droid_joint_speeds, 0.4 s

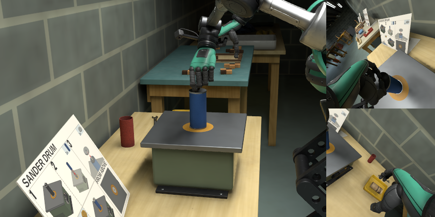R joints -24 77 48 131 79 -77 22, 408 -336 339, -1 -1 -100, 98 18 -1, 76, tips 15 1 125, 24 92 126, 6 92 125, -10 40 66, -22 39 59. L joints 125 -1 -119 84 110 -102 156, 452 9 286, -1 1 -100, -10 -99 0, 1, tips 19 -34 105, 19 -57 107, 6 -43 68, -10 -40 60, -21 -40 54. Torso joints 265. Base. Camera 237 1272 633, 24 -92 -30, -97 -24 -4

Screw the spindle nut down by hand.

[0.00, 0.01, 0.00, 0.00, 0.00, 0.00, 0.01, 0.21, 0.000, 0.000, 0.000, 0.000, 0.000, 0.000, 0.000, 0.000, 0.000, 0.000, 0.000, 0.000, 0.000, 0.000, 0.000, 0.12, 0.60, 0.10, 0.97, -1.04, 0.69, -1.27, 1.00, -0.002, -0.004, 0.000, 0.000, 0.000, 0.000, 0.000, 0.000, -0.007, 0.000, -0.002, -0.004, -0.003, -0.002, -0.006, -0.001, 0.000, 0.000, 0.000]
